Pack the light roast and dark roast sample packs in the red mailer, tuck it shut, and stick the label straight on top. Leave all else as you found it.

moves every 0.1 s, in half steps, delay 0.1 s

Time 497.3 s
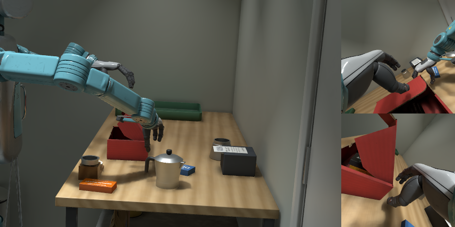C512 R489622714505594534536467587058t515511624i522584626m504583626e431553638 L458577729549585479413550499058t515490624i521417626m504417625e405582805

R484520505 L511526498500498500500
R482524505500498500500 L509530499
R486520504 L502528499
R492510503 L493528500
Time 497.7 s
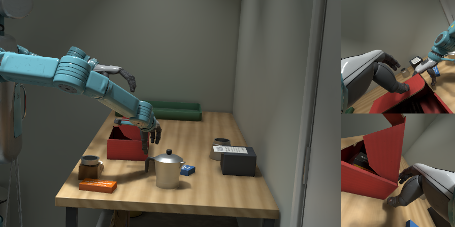C512 R487626715504594534534467588058t515511624i522584626m504583626e430556637 L460582729549585480413550498058t515490624i521417626m504417625e403585805

L487532501
L484538501
L483542499
L483544499e487520509
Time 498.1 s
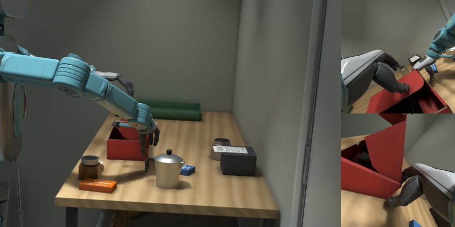C512 R486626716504594534534466588058t515511624i522584626m504583626e430556637 L457589729549585480413550498058t515489624i521417626m504417625e400590806

L486544500
L497544499
L512542500t499501500
L526538500
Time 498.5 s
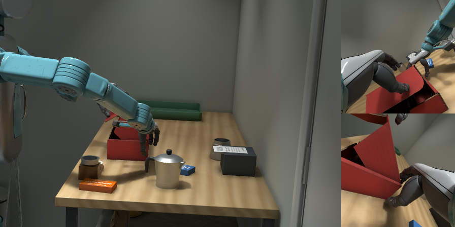C512 R486626716504594534534467588058t515511624i522584626m504583626e430556637 L455598729549585480413550498058t515490624i521417626m504417625e397594807

Ri500499499 L530538502
R500502500 L520540501
Ri500499499 L508542502e490512504
Ri500499500 L496542500501500502500t500498500e489512505
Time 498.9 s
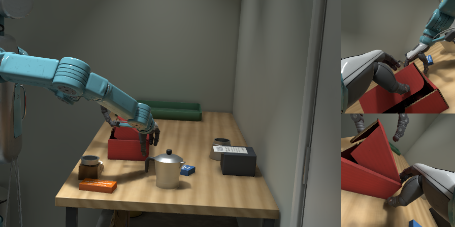C512 R486626715504594534535467588058t515511624i521584625m504583626e430556637 L459606729549585480413550498060t515492624i521417626m504417625e396597808

L488538500502500506500t500497500e489512502
L492526498499500517500e500502496
Ri500498500 L500514500499500532500t499497500e513488491
L500508500499500539500t500497500m500501500e520480487
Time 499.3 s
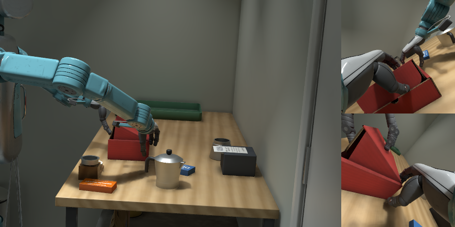C512 R486626716504594534534466588058t515511624i521584625m504583626e430556637 L458612729542589480409542498061t515492624i521417626m504415625e396597807

L494510499498500542500t500495500i500503500m500503500e519480485
L493510500498500542500t501494500i500504500
L493508500500500540500t500501500i500499500
Ri500501500 L494508499499500536500i500498500
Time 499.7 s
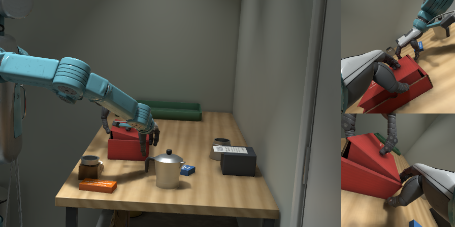C512 R486626716504594534534467588057t515511624i521582625m504583626e430556637 L456614729515597479401515498054t515486624i521419626m505414625e399593804

L499508498499500529500m499504500
L500510500499500520500
L500512500500500512500m499504500
L498510501
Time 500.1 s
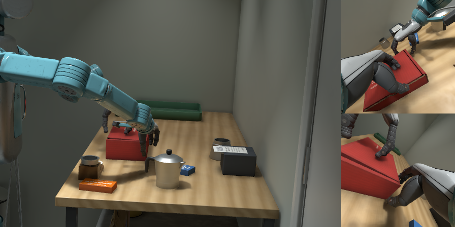C512 R486626715504594534534467588058t515511624i521583625m504583626e430556637 L455616729497598479400497498058t515490624i521417626m504416625e401592801

L497508499499500503500
hold
L500504500
hold
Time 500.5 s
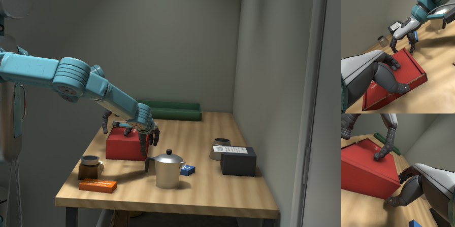C512 R486626715504594534534466588058t515511624i521583625m504583626e430556637 L455617729496598479400495498058t515490624i521417626m504418625e401592801

hold
Lm500501501
R503496498502502499500t500506500i500494500m500494500 L497502499500504500500
R506488494502508496500t500511500i500488500m500489500 L498498501501510497500
R512482490503516493500t500512500i500488500m500488500 L500494500500516496500m500500501
R522474486505520492500t500511500i500488500m500487500 L501488502498522494500
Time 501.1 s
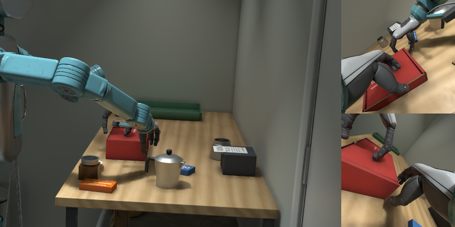C512 R487625715507593535537465586044t515517624i521575625m504576626e429555635 L455616729496598479400497503057t515490624i521417626m504418626e401592803

R531470482505526490500t500509500i500496500m500494500 L503484505498526489500m500499500
R539466480506530487500t500503500i500496500m500494500 L506484510497532488500
R544466479507532486500t500503500i500497500 L508486512497534488500m500499499
R546466480507532486500i500498500 L509486513499534487500
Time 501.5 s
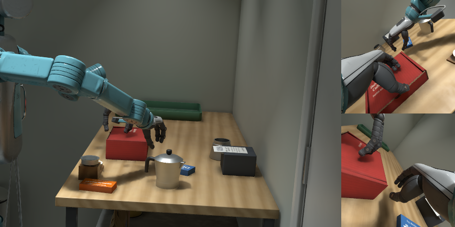C512 R495618711522591536550458576026t515526624i521568625m504567626e427554630 L456613731499598478403504523058t515490624i521417626m504417626e399590809

R546470480506534487500t500506499i500496499m500497499 L508486516499536487500
R546470483507534486500t500501500i501500500m500500499 L509486518498536489500
R546470483507534486500i501500500m500501500 L511488521498536489500e493482533
R546474483507534486500e501512502 L514488522499534487500
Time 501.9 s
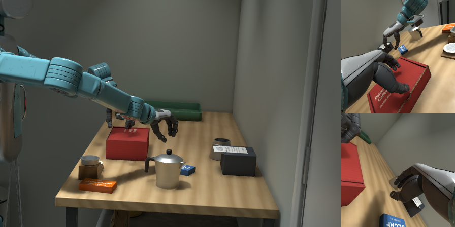C512 R505611707539586533562449559020t516529624i521565625m504564625e426556628 L458611734502597477413513547058t515490624i521417626m504417625e397588816

R544476486507532486500e506512510 L515488524499534487500
R541478490506532484500e506518513 L516486525497536488500
R543480489505534485500e510522520 L518484529497536488500
R541484490506534487500e511522524 L519486533499534487500
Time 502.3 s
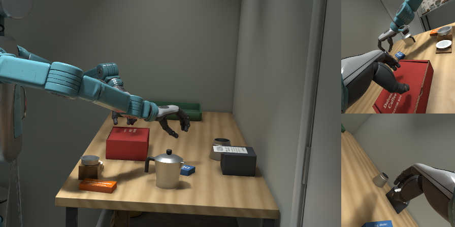C512 R515606703555580525569440541023t515528624i522566625m504566625e427559630 L461608739505597475429521568058t515490624i521417626m504417625e396585820

R539488494507534486500e511524529 L520488535499534487500
R537490495507534486500e513524535 L523484535499536487500
R536496496507532486500e513524539 L523486535500536488500
R534498497506532487500 L523486535499536487500
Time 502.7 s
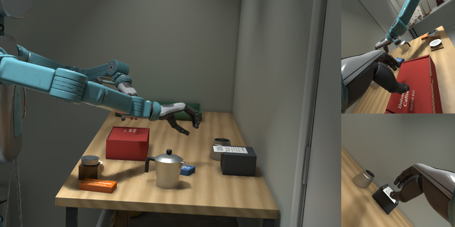C512 R524603701567573514570432520023t515528624i522566625m504566625e430564637 L466605746507596472451528583058t515490624i521417626m504417625e397582821

R529502498506530487500 L523488535499536487500
R522510500504526488500 L522486538499534487500
R516512499504520491500 L522486534500532488500
R510512501503514493500 L518490529501528490500
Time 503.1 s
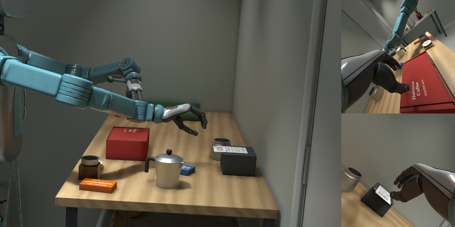C512 R530604701575566502566425504023t515528624i522566625m504566625e432570646 L471601754509595469476532591058t515490624i521417626m504417625e400579817

R506508498502510496500 L514494522500522493500
R503504501 L511494517498514494500
L506496510500508496500
L503498505501506497500
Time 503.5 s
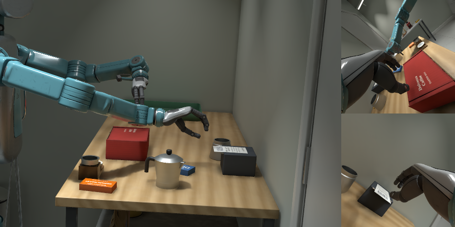C512 R531606700576564499564424499023t515528624i522566625m504566625e432571649 L473600758509594467491534594058t515490624i521417626m504417625e403576813

L501500502
hold
hold
R506518501500500496500
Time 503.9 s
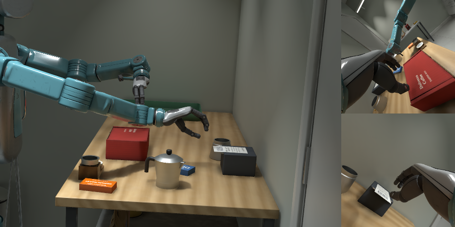C512 R531606700576564499564424499023t515528624i522566625m504566625e432571649 L474600759509594467493534594058t515490624i521417626m504417625e404575813

R513538499500500493500
R522556500499500491500
R528556499500502488500
R533546500499502491500
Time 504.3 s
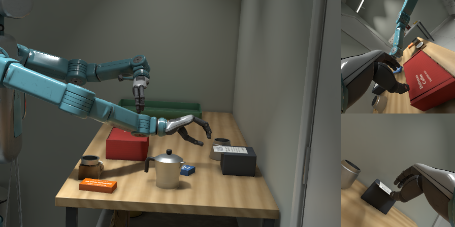C512 R535615700581559498559419499023t515528624i522566625m504566625e431579657 L474600759509594467493534594058t515490624i521417626m504417625e404576813

R538528500t500503500i499499500m500497500
R536514501501500497500i499500500m500499499
R526506500t500509498i499496499m500497499
R513500499t500501500i500497500m500498500
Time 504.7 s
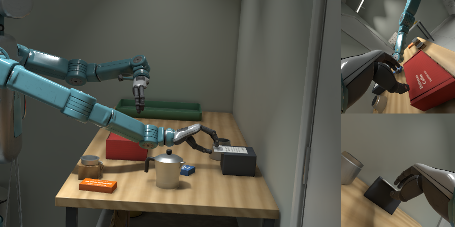C512 R542619701582557498557418498018t515531624i521565625m504564625e430583671 L474600759509594467493534594058t515490624i521417626m504417625e404576813

R505498497t500506499m500498500
Rt500497501i500501501
Rt500501500i501500500
Rt500506498i500495499m500497499
R500500500t500503500i500495500m500496500
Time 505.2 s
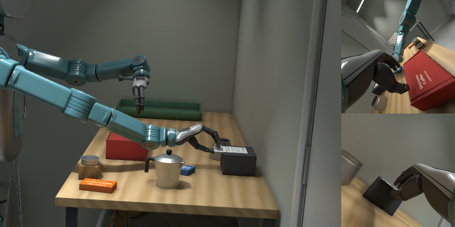C512 R543619700582557498557418498014t515533624i521563625m504562625e430584672 L474600759509594467493534594058t515490624i521417626m504417625e404576813

Rt500502501
Rt500500502i500497501m500497501
Rt500502500i500496500m500496500
Rt500505500i500495500m500496500
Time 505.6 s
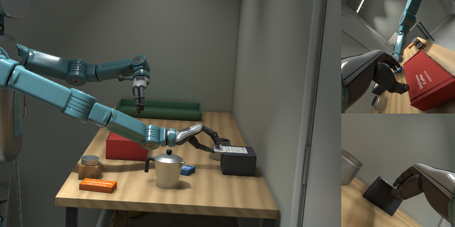C512 R543619700582557498557418498006t515537625i521558626m504558625e430584672 L474600759509594467493534594058t515490624i521417626m504417625e404576813

Rt500506500i500494500m500495500
Ri500499500m500498500
Rt500505498i500497498m500499499
Rt501513495i499493497m500497498
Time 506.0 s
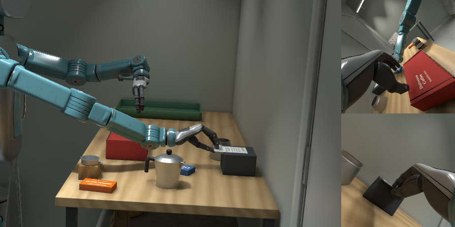C512 R543619700582557498557418498002t515538626i521555626m504555626e430584672 L474600759509594467493534594058t515490624i521417626m504417625e404576813

Rt502519492i499488495m500494497
Rt502520492i499487495m500493497
Rt502518492
R500500500t502517493
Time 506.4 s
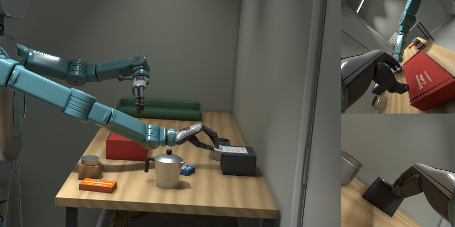C512 R543618700582557498557418498000t515541624i521554625m504555625e430583672 L474600759509594467493534594058t515490624i521417626m504417625e404576813

R502488499m501493496
R504476500t502516493
R509462499
R514452500
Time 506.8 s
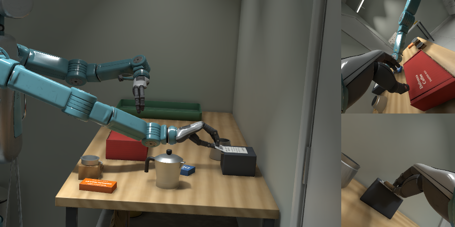C512 R544615700582557498557418498000t515543623i521553625m504554624e431581669 L474600759509594467493534594058t515490624i521417626m504417625e404576813

R522442500e513464499
R526434500
R528422499
R511420502
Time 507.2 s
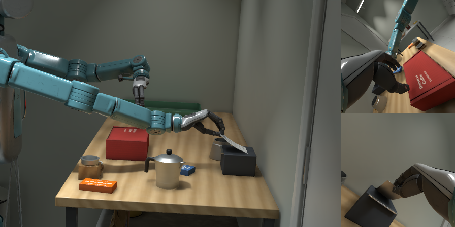C512 R548602700582557498557418498000t516543623i521553625m504554624e434573669 L474600759509594467493534594058t515490624i521417626m504417625e404576813

R482424509499500498500t501514494i498487494
R449444521500500496500
R424470530501500494500e497478433
R409490537500498496500e496488446
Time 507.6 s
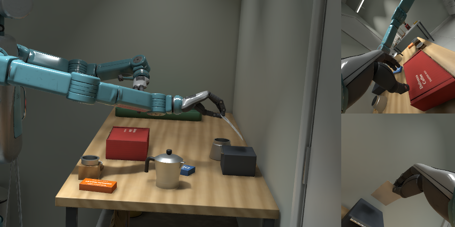C512 R543588703583556498556417498000t515543623i519553625m504554624e435566656 L474600759509594467493534594058t515490624i521417626m504417625e404576813

R403500538500498496500e495498458
R403506538500500496500e493506471
R403510538501500494500e495510484
R405510537500500493500
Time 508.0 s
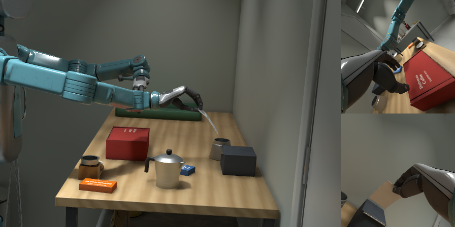C512 R523588711585553498553415499000t514543623i519553625m504554624e433567650 L474600759509594467493534594058t515490624i521417626m504417625e404576813

R403512538499498491500
R404514540501498490500
R404516540502498492500e499520517
R404516540501500494500e502518525
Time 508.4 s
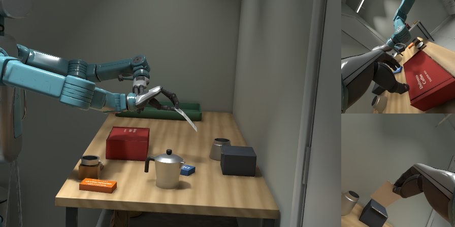C512 R502590719588548499548412500000t514543623i519553625m504554624e433571650 L474600759509594467493534594058t515490624i521417626m504417625e404576813

R404516540500500496500e501522531
R409518539500500496500e499528536
R412516537500500496500
R418516536501500497500e489546535
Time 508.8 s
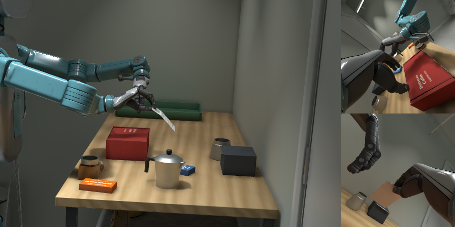C512 R483593727589545500545411500000t514543623i519553625m504554624e433576657 L474600759509594467493534594058t515490624i521417626m504417625e404576813

R427514530501500497500e482560528
R438512525501500497500e479560523
R447510522e478550521
R457508518e480540517
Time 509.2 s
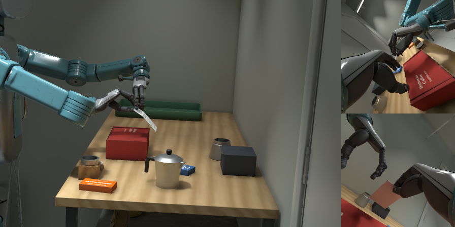C512 R468596733590543500543410500000t514543623i519553625m504554624e428588663 L474600759509594467493534594058t515490624i521417626m504417625e404576813

R466506514e485530514
R479504508501500497500e489522509
R489502505e489518502
Re493512500
